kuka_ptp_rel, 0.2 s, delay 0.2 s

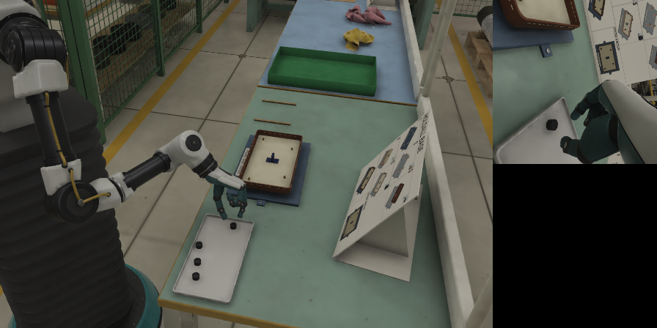R joints -15 29 110 -15 -77 33, 328 -468 853, -21 -40 -89, 88 -48 0, 15, tips 15 25 125, 15 67 126, 6 44 75, -10 40 66, -21 39 59. Torso joints 403. Base. Camera -255 -1187 1687, 53 61 -58, 77 -64 3

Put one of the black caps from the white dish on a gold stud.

PTP_REL {A1 0.05, A2 -0.68, A3 -1.04, A4 -0.63, A5 1.02, A6 0.02}
GRIP(15.1)
